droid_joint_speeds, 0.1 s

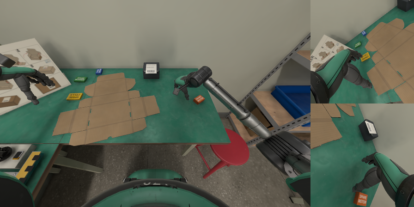R joints 40 35 -40 105 28 -74 9, 552 -154 869, 12 -24 -96, 87 49 -1, 93, tips 15 -8 124, 21 98 126, 4 101 125, -12 103 122, -28 101 104. L joints 3 53 31 117 56 -94 11, 425 459 1003, -6 -1 -100, -99 -12 6, 94, tips 15 8 124, 21 -102 125, 4 -102 125, -12 -102 122, -27 -98 106. Torso joints 262. Base. Head 0 46. Camera 125 0 1308, 62 0 -79, 0 -100 0

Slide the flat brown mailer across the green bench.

[0.17, -0.60, -0.14, -0.29, -0.25, -0.29, 0.47, 0.03, 0.000, 0.000, 0.000, 0.000, 0.000, 0.000, 0.000, 0.000, 0.000, 0.000, 0.000, 0.000, 0.000, 0.000, 0.000, -0.18, -0.20, -0.18, -0.12, -0.33, 0.36, 0.02, 0.02, 0.000, 0.000, 0.000, 0.000, 0.000, 0.000, 0.000, 0.000, 0.000, 0.000, 0.000, 0.000, 0.000, 0.000, 0.000, 0.000, 0.000, 0.000, 0.00, 0.00, 0.00]
